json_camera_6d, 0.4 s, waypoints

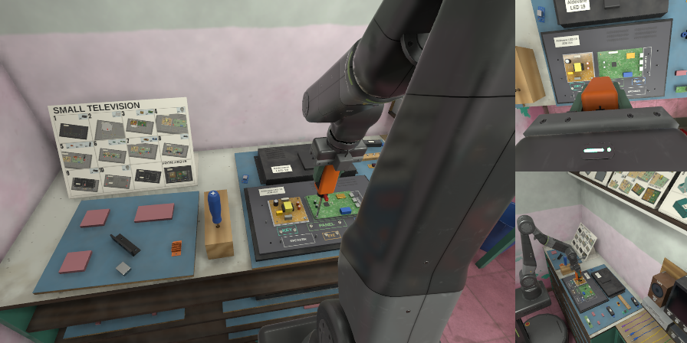R 175 10 652, -4 60 80, 99 -10 12, 42. Base. Camera 637, 0 -75 -66
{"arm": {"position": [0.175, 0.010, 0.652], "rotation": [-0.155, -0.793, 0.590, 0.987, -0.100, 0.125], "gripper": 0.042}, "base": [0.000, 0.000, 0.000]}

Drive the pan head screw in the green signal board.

{"arm": {"position": [0.175, 0.016, 0.657], "rotation": [-0.154, -0.793, 0.589, 0.987, -0.099, 0.125], "gripper": 0.032}, "base": [0.000, 0.000, 0.000]}
